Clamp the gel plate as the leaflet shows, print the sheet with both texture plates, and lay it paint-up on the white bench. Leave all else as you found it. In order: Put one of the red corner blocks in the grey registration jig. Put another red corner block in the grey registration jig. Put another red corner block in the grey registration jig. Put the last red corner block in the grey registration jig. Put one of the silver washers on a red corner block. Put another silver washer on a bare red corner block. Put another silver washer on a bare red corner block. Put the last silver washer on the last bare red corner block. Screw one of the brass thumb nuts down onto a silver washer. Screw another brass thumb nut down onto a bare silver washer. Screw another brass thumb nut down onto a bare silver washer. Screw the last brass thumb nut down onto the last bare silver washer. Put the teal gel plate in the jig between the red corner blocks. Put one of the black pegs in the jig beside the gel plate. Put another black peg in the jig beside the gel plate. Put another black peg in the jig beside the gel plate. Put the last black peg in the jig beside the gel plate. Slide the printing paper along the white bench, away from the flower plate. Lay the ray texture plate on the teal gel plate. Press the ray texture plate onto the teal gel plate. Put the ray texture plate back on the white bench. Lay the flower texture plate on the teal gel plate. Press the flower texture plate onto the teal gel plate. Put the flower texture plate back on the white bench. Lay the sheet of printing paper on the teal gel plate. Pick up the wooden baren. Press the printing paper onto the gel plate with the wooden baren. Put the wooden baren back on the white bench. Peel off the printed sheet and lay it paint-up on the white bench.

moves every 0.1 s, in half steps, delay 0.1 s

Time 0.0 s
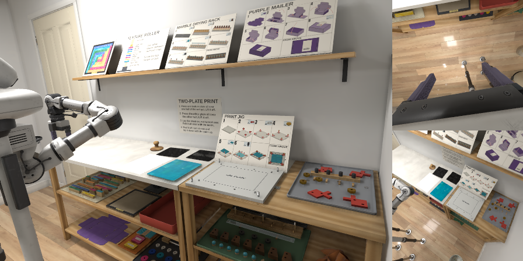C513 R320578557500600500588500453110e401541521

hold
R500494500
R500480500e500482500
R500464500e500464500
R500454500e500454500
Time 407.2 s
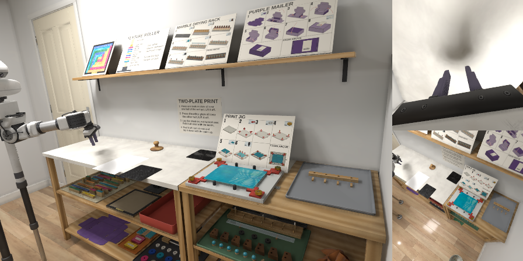C513 R319611683500595531454528415036e331553578

R661482434514602547500
R643482427516590543500
R620484429513576537500
R593488438511560529500
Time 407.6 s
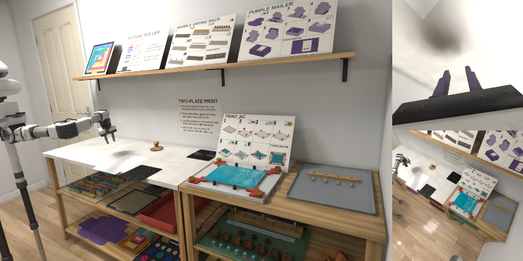C513 R348607668495591542408512463036e327561558

R562492455508540520500
R533496474507522510500
hold
hold
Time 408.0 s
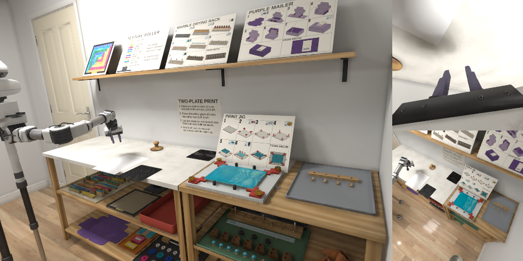C513 R354606663495588547403506477036e325563552

hold
R500500500
R501500499499500501500
R510500490501506504500
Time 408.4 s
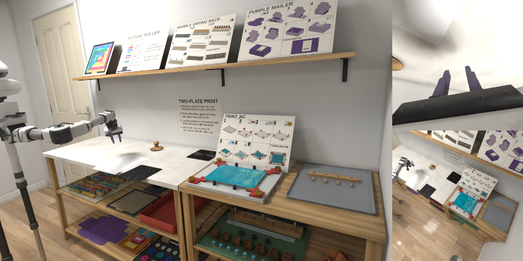C513 R354606663495588546403506477036e325563552

R529502472504520510500
R554502446508538520500
R575504417512554530500
R594506388518568539500
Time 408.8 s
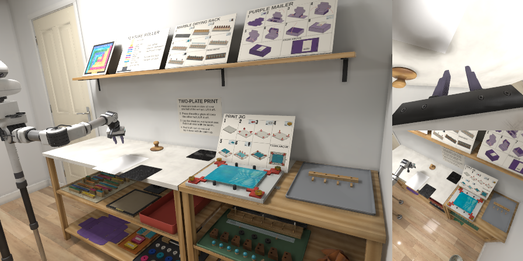C513 R368607649495584554401489509036e321566544

R605508355524578546500
R607510326529588550500
R601512299534594553500
R588516280540596553500
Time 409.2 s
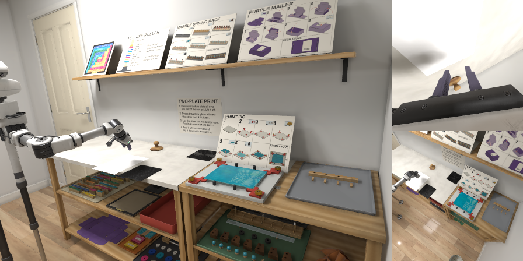C513 R387609616505572569430453554036e308576527

R570520267544594552500
R548522266544588549500
R526524276544578543500
R509526298542568535500
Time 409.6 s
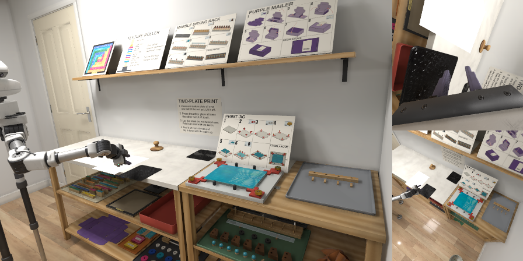C513 R399614561535551579499416555036e290586514

R495524330536556526500
R489518372526542519500
R489512419518528513500
R495506463
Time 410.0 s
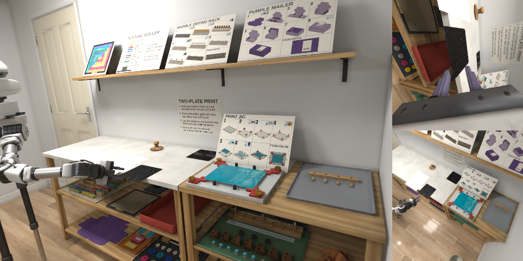C513 R397617537551542575524409535036e278591509

R500502492501504501500
R501500501
hold
hold
hold
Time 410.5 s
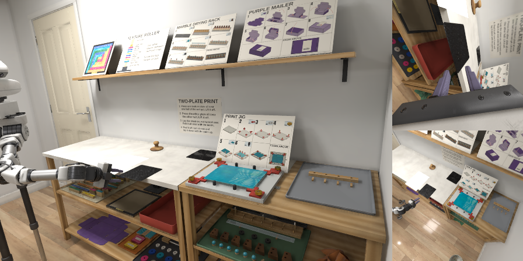C513 R397617536551542575524409535036e278592509

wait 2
R501522527519498488500
R502544554539498474500
R503558567547500469500
R506550564545500468500
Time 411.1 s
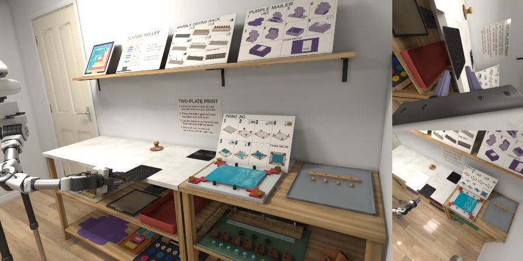C513 R398625545555517582510401514036e277608517

R511534555530500479500
R520518547513500490500
R524504543
R525500540500500500464
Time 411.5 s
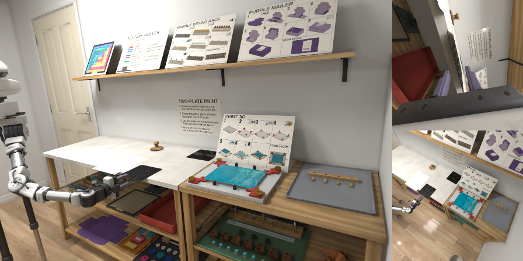C513 R402629557555500583499400500036e281617526

R515500524
R507500507
hold
R500500500
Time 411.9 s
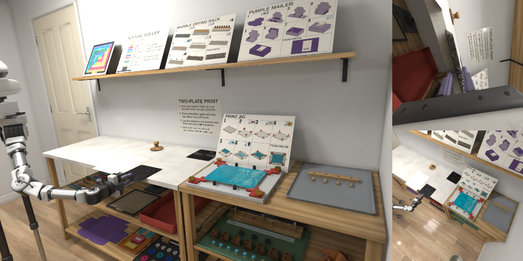C513 R403629559555500583500400500001e282616527

hold
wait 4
R499500499
hold
hold
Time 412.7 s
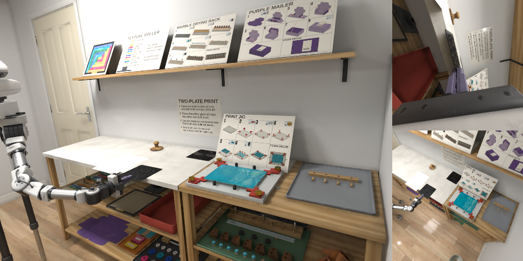C513 R403629559555500583500400500001e282617527

hold
R500480500
R500454500
R501426499
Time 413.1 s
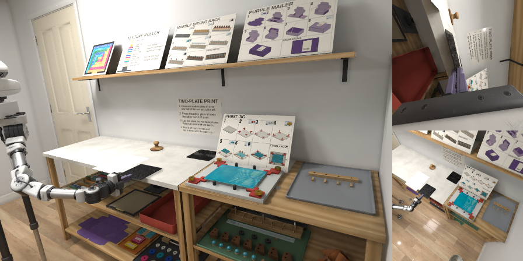C513 R403623559555500583500400501001e281615525

R501410499
R500400497
R500402500
R500436500
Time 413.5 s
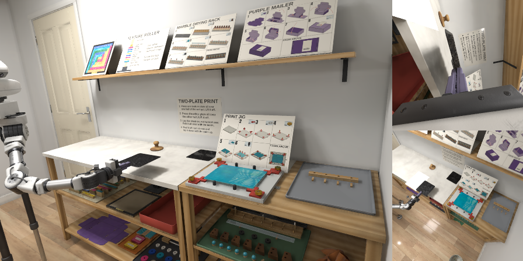C513 R403605559555501583500400501001e280609519

R500478500
hold
hold
hold
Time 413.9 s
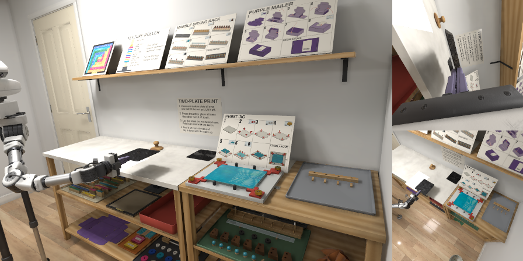C513 R403602559555500583500400500001e280608519

B501498500
R500500500 B503496501
B505493502
B507490502
B508487503
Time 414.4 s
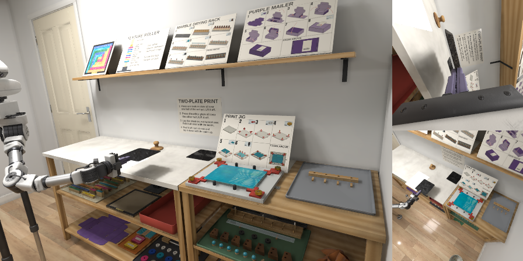C513 R405602558555500584500400500001e283608517

B510484504
B512481504
B513478504
B515476505
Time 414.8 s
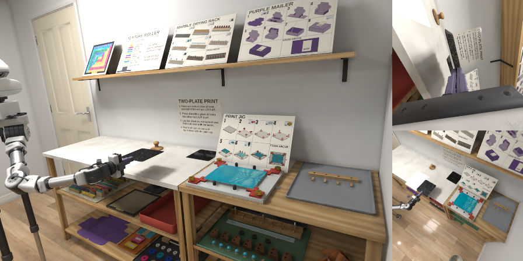C513 R412602554554500584500400500001e290608511

B517473506
B518471507
B520469507
B521467508
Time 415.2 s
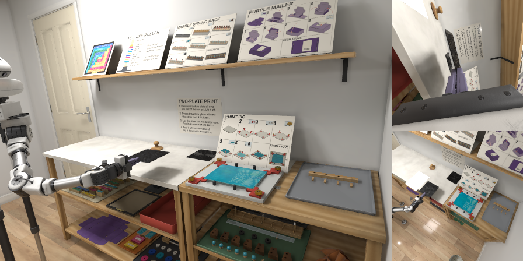C513 R421602549553500585500400500001e301608503

B522464508
B523462508
B525461508
B526460509
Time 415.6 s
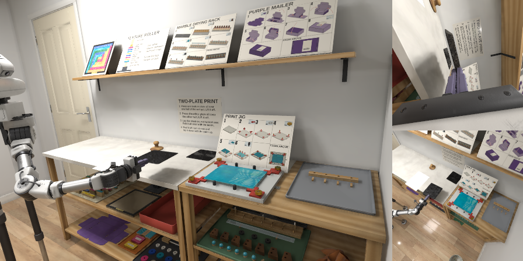C513 R434602541551500586500400500001e316608492

B527459510
B527457510
B528456510
B528455510
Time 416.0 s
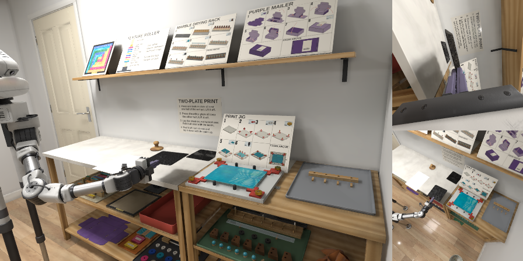C513 R450602533548500588500400500001e333608481

B529454510
B529454510
B529454510
B529454510
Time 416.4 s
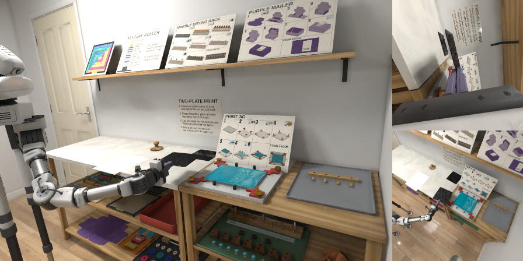C513 R470602523545500589500400500001e352608469

B530454511
B529454511
B529455510
B528456509
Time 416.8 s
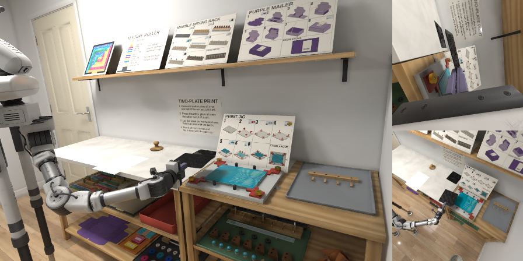C513 R487602516542500591500400500001e372608457

B527457509
B527458510
B526459510
B525460509
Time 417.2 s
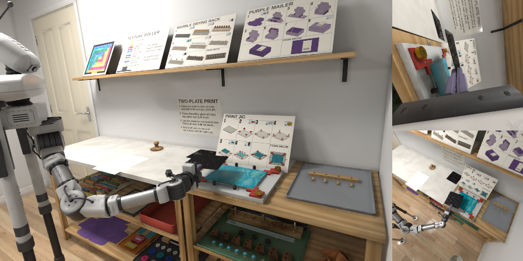C513 R502602510540500592500400500001e390608447

B524462508
B523464508
B522466508
B520468507
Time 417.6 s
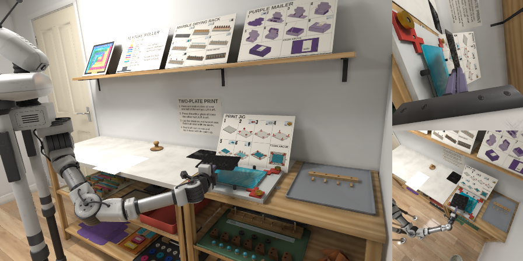C513 R518602504537500593500400500001e406608439

B518470506
B517473506
B516475506
B514478505
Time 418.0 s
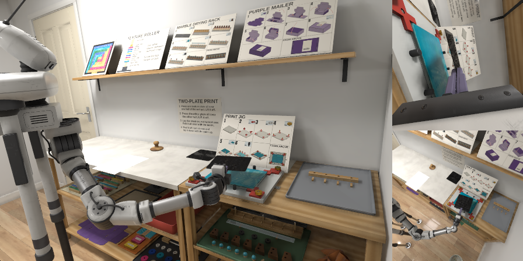C513 R528602500536500593500400500001e418608433

B512480504
B511483504
B509486503
B507489503
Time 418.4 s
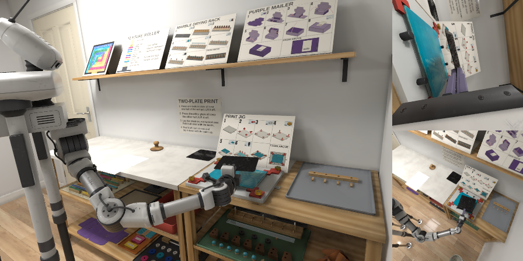C513 R536602497535500594500400500001e426608429

B505492502
B503495501
hold
hold
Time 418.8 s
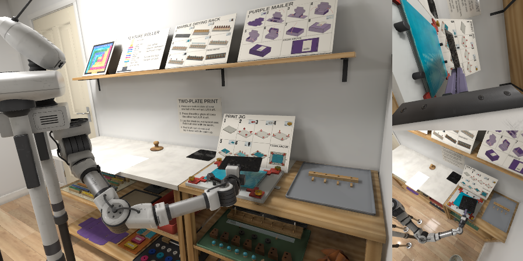C513 R538602496534500594500400500001e429608428

hold
R494498525497522506500
R486496549495546513500e437518460
R479488556495554513500e442486445
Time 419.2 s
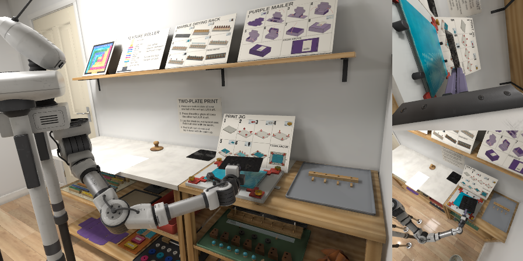C513 R537602502548504587505400502001e422610424

R482488539498540510500
R487492527500526506500
R491498522500520506500
R489496527498518504500
